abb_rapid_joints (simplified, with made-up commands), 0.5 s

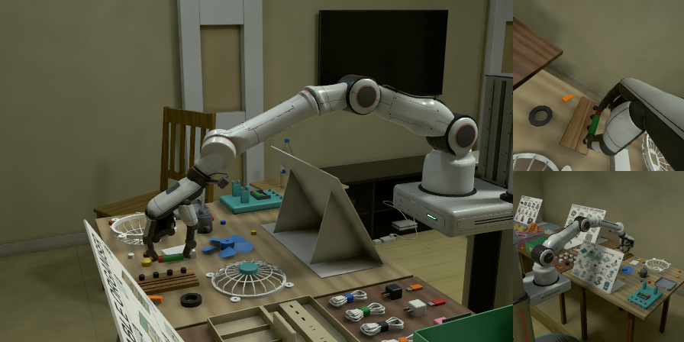R joints -3 62 50 -15 35 0, 928 56 81, 3 0 -100, 100 -3 3, 38, tips 21 25 176, 21 106 178, 9 63 89, -14 60 80, -31 59 72. Torso joints 583. Base. Camera 1102 1332 631, -29 -92 -26, -95 31 -1
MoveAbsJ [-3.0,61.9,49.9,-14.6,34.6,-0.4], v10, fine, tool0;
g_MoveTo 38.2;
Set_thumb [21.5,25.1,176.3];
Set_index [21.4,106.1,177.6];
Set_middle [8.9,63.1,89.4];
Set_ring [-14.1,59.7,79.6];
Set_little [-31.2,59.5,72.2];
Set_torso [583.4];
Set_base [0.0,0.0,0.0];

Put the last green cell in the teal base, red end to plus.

MoveAbsJ [0.9,43.0,72.2,-26.7,33.0,18.4], v300, fine, tool0;
g_MoveTo 23.2;
Set_thumb [22.5,37.9,174.6];
Set_index [22.5,94.4,176.0];
Set_middle [8.9,63.3,89.3];
Set_ring [-14.2,60.2,79.3];
Set_little [-30.7,59.5,71.8];
Set_base [0.2,0.1,0.0];
